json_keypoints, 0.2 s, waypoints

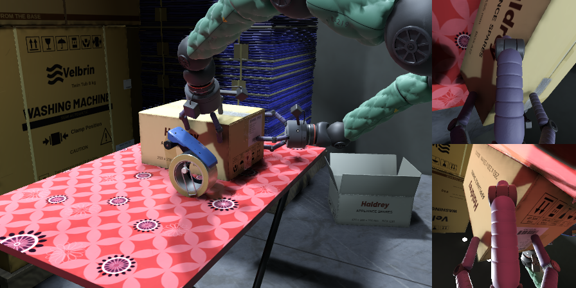R 828 4 79, 58 81 0, -41 29 -87, 102. L 780 192 132, 41 -37 -83, 90 2 44, 102. Camera -102 693 392, 82 -49 -29, -51 -86 0
{"right": {"points": [758.2, -93.7, 78.8, 852.8, -13.9, 131.8, 803.3, 21.6, 26.1]}, "left": {"points": [730.2, 237.1, 231.8, 834.6, 193.4, 158.9, 725.0, 191.0, 105.4]}}

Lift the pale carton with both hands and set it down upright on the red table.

{"right": {"points": [755.8, -78.6, 87.2, 847.1, 4.6, 140.8, 797.2, 38.3, 34.6]}, "left": {"points": [733.2, 224.4, 232.7, 836.9, 177.8, 160.5, 727.0, 174.9, 107.6]}}
